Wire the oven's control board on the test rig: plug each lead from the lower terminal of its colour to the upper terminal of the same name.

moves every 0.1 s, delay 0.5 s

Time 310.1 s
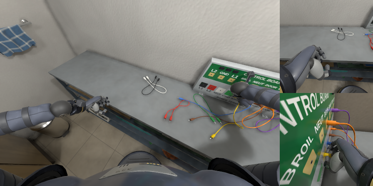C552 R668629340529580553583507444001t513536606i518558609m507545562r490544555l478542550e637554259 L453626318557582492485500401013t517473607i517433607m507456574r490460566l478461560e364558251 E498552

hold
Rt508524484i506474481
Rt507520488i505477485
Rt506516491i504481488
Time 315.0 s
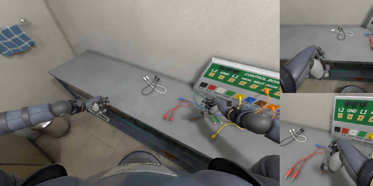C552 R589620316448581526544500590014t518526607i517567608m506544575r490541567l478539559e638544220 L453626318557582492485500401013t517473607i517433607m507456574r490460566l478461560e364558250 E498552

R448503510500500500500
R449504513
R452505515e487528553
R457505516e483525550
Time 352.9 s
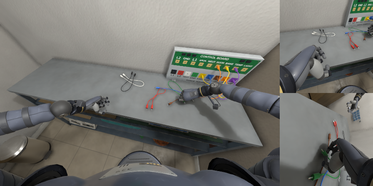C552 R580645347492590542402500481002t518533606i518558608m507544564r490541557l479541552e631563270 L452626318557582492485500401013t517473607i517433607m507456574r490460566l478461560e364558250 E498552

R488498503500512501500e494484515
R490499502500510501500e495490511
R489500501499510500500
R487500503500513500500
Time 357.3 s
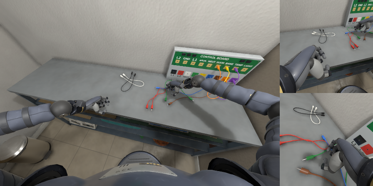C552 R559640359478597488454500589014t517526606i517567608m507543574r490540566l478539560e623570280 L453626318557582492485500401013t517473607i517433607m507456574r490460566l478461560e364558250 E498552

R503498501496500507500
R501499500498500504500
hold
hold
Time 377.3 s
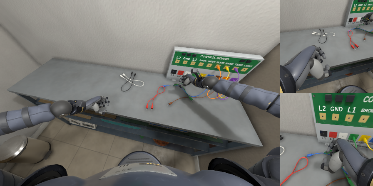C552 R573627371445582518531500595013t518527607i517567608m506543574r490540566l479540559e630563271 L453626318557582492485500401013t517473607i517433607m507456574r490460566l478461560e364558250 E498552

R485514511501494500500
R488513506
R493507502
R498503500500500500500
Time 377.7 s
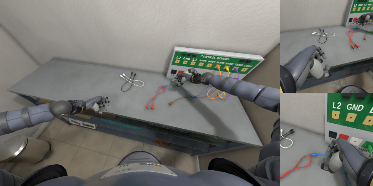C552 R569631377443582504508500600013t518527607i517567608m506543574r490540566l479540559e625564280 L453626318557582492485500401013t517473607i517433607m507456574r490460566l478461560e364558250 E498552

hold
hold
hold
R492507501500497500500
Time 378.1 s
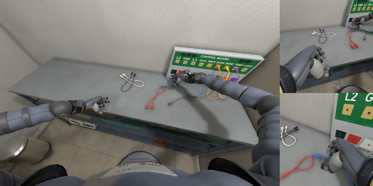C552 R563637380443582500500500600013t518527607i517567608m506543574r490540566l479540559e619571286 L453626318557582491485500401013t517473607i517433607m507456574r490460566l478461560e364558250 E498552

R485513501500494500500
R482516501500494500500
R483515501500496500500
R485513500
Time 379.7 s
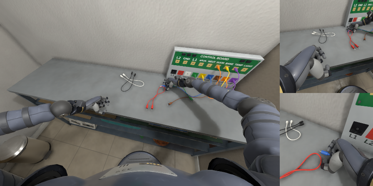C552 R552648381443582495492500600013t518527607i517567608m506543574r490540566l479540559e611580291 L453626318557582492485500401013t517473607i517433607m507456574r490460566l478461560e364558250 E498552

Rt500503500
Rt500504500
Ri500501500
Rt500503500
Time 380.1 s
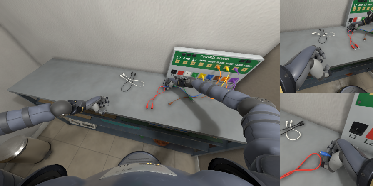C552 R552648381443582495492500600005t518532607i519561608m506543574r490540566l479540559e611580291 L453626318557582492485500401013t517473607i517433607m507456574r490460566l478461560e364558250 E498552

Rt500498500i500499500
Rt500500498i501496498m500500499r500500499
Rt500502497i501495498m500500497r500500497l500500497
Rt500502498
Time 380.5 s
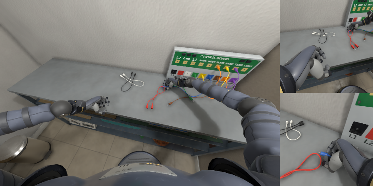C552 R552648381443582495492500600002t518535607i518561608m506543574r490540566l479540559e611580291 L453626318557582492485500401013t517473607i517433607m507456574r490460566l478461560e364558250 E498552

Ri500497499m500500497r500500497
Rt500503499m500500497r500500497l500500498
Rm500500497r500500497l500501498
Rm500500497r500500497l501501498
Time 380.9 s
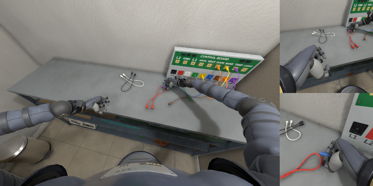C552 R552648381443582495492500600001t518535606i518560607m506543573r490540566l479540559e611580291 L453626318557582492485500401013t517473607i517433607m507456574r490460566l478461560e364558250 E498552

Rt500504498m500500497r500501497l501501498
Rt501506498i501495498l500501498
R500498500t501511494i502490494m500501499r500501499l500500499
R500496500t502517490i503484490m500501499r500501499l500500499
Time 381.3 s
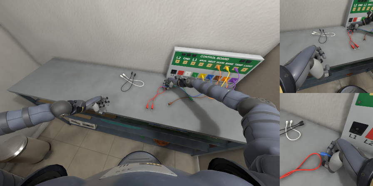C552 R552648381443582495492500600001t518535606i518559607m506543569r490540562l479540556e611580291 L453626318557582492485500401013t517473607i517433607m507456574r490460566l478461560e364558250 E498552

R502492500t502519488i504482489m500501498r500501499l500500499
R504489499t502520488r500501498
R509486499i503482488m500501498l500501499e508490496
R513484499r500501498e509489496
R514484500e508491496
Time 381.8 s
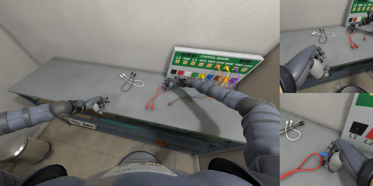C552 R552648381443582495492500600001t518535606i518560608m506544566r490541559l479541553e611580291 L453626318557582492485500401013t517473607i517433607m507456574r490460566l478461560e364558250 E498552

R511488500500499500500
R507492500
hold
R500499500
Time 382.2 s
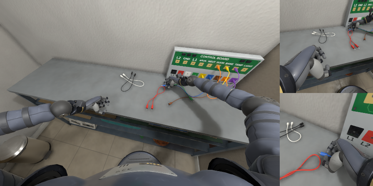C552 R553645380443582495492500600001t518535607i518559608m506545564r490542557l478541552e613577290 L453626318557582491485500401013t517473607i517433607m507456574r490460566l478461560e364558250 E498552

hold
hold
hold
R505495499
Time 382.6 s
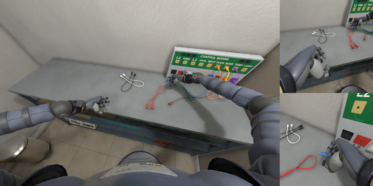C552 R559639380443582495491500600002t518535607i518559608m506545563r490542556l478542551e616574288 L453626318557582492485500401013t517473607i517433607m507456574r490460566l478461560e364558250 E498552

R510490496500501500500
R514484491500504500500
R515482486500508500500
R515482485500512500500
R513485484500515500500
R511486484499516500500
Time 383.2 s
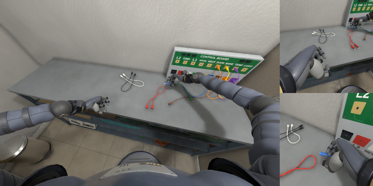C552 R559638380443582495491500600002t518535607i518559608m506545563r490542556l478542551e617574288 L453626318557582491485500401013t517473607i517433607m507456574r490460566l478461560e364558250 E498552

R510487484499516501500
R511487484500517501500
R512487484500518500500
R513486485500519500500
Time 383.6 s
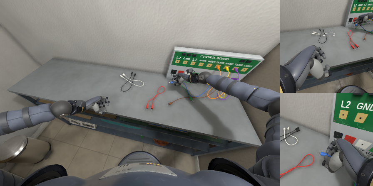C552 R566631376443582501502500600002t518535607i518559608m506545563r490542556l478542551e624566281 L452626318557582491485500401013t517473607i517433607m507456574r490460566l478461560e364558250 E498552

R513486485500519500500
R513486485500518500500
R513486486500518500500
R514486488500518500500t503521485i504481487r499501500
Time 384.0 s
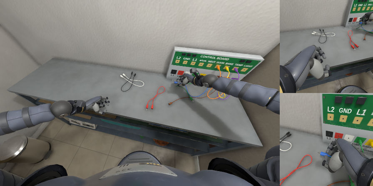C552 R571625369445582515526500597002t518535607i518559608m506545563r490542556l478542551e630561272 L453626318557582491485500401013t517473607i517433607m507456574r490460566l478461560e364558250 E498552

R514486489500518501500t503523484i505480486
R515486491500518501500
R516487492500519500500t503524483i505478485
R517488495500519500500t503525482i505477484
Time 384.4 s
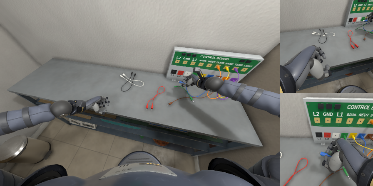C552 R576619363451582529551500586002t518535607i518559608m506545563r490542556l478542551e634561264 L453626318557582491485500401013t517473607i517433607m507456574r490460566l478461560e364558250 E498552

R516488498500518500500t504526480i506477482
R516488502499518500500t504528478i506476481
R517489504499518500500
R517491507500518500500l500500499
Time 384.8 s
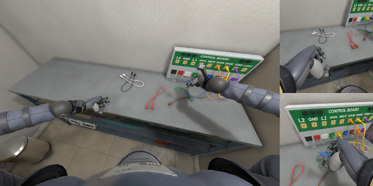C552 R583613359460582542573500569002t518536607i518559608m506545563r490543556l478542551e635559260 L453626318557582492485500401013t517473607i517433607m507456574r490460566l478461560e364558250 E498552

R516492510500518499500
R515493513500518499500
R514494515500518500500e488501525
R513495516500519500500
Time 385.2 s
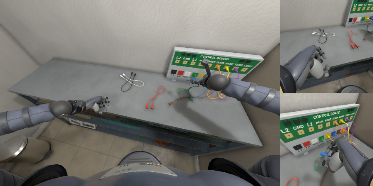C552 R591608358473582551589500546002t518535607i518559608m506545563r490543556l478542551e635559262 L453626318557582492485500401013t517473607i517433607m507456574r490460566l478461560e364558250 E498552

R513495517500519500500t504528476i506475480
R512497520500518500500
R512499523500518500500
R512501525500514500500
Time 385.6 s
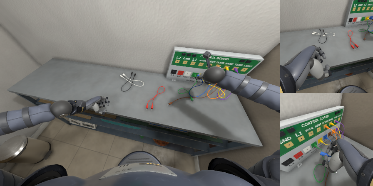C552 R598604362488582556598500521001t518536608i518559608m506545563r490543556l478542551e632561269 L453626318557582492485500401013t517473607i517433607m507456574r490460566l478461560e364558250 E498552

R512502527500509500500
R510503524
R506503518500501499500
R503503510
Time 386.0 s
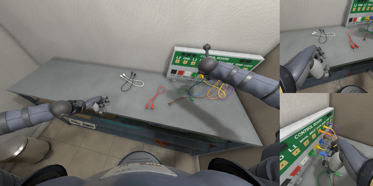C552 R605602370503582558600501494001t518536607i518559608m506545563r490543556l478542551e626561280 L453626318557582492485500401013t517473607i517433607m507456574r490460566l478461560e364558250 E498552

hold
R500500500
hold
hold
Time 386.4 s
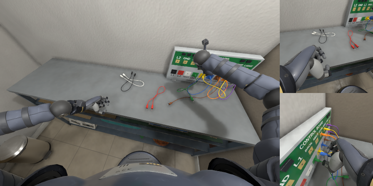C552 R610603380512582556598501479001t518536607i518559608m506545563r490543556l478542551e618563289 L453626318557582492485500401013t517473607i517433607m507456574r490460566l478461560e364558250 E498552

hold
R500499504
R500499509
R500499509
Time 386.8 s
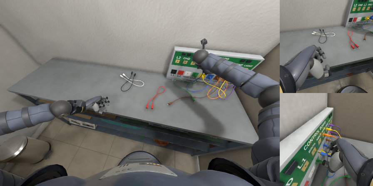C552 R611604383512582556598500479001t518536608i518559608m506545563r490543556l478542551e617564291 L453626318557582492485500401013t517473607i517433607m507456574r490460566l478461560e364558250 E498552

R500500506
R500500504
R501500503e498496503
R501500502
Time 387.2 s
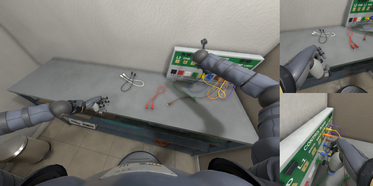C552 R611604384512582556598500479001t518536608i518559608m506545563r490543556l478542551e616564291 L453626318557582492485500401013t517473607i517433607m507456574r490460566l478461560e364558250 E498552

hold
R500500501
hold
hold
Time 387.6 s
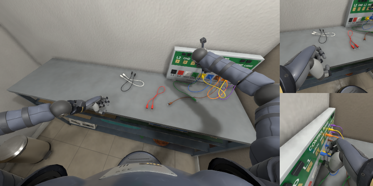C552 R611603387512582556598500479001t518536608i518559608m506545563r490543556l478542551e615564293 L453626318557582492485500401013t517473607i517433607m507456574r490460566l478461560e364558250 E498552

hold
hold
R501500501500499500500t503526478i505477483
R501500502499498500500t503524480i505478484
R501500503499498501500t503523482i504480486
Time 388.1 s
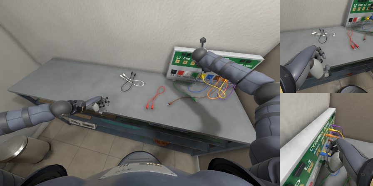C552 R611604388512582556598500479001t518536607i518559608m506545563r490543556l478542551e614563294 L453626318557582492485500401013t517473607i517433607m507456574r490460566l478461560e364558250 E498552

R502499505500498501500t503522483i504481487
R502500506500499500500t502521484i504481488
R501500508i504482488
R501500509500502500500t503520485
R501500509500503500500t503520485
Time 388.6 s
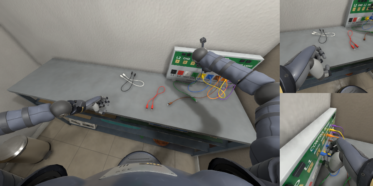C552 R611604388511582556598500480001t518536607i518559608m506545563r490543556l478542551e614563294 L453626318557582492485500401013t517473607i517433607m507456574r490460566l478461560e364558250 E498552

R501500509t504519487
R501500509500501500500i504482488
R500499508
hold
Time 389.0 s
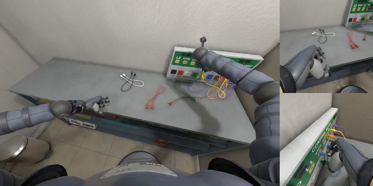C552 R612603390510583555598500481001t517536607i518559608m506545563r490543556l478542551e614563294 L453626318557582492485500401013t517473607i517433607m507456574r490460566l478461560e364558250 E498552

R500500505
hold
hold
hold
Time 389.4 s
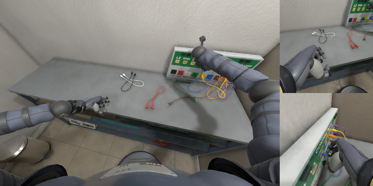C552 R612604392512583555598500478001t517536606i518560608m506545563r490543556l478542551e611563297 L453626318557582492485500401013t517473607i517433607m507456574r490460566l478461560e364558251 E498552

hold
Rt503521485i505479485
R499499504t503522484i505478484
hold
R499500505
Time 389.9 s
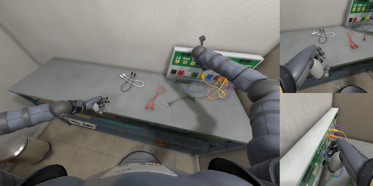C552 R612604393512583555598500478001t517536606i518560609m506545563r490543556l478542551e611563297 L452626318557582492485500401013t517473607i517433607m507456574r490460566l478461560e364558250 E498552

R499500505
hold
hold
hold
hold
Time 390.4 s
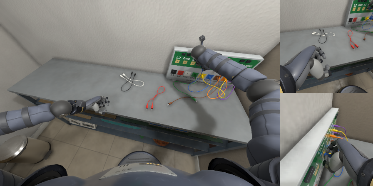C552 R612604393512583555598500478001t517536606i518560609m506545563r490543556l478542551e610563298 L452626318557582492485500401013t517473607i517433607m507456574r490460566l478461560e364558250 E498552

hold
hold
hold
Rt505522485i505478483
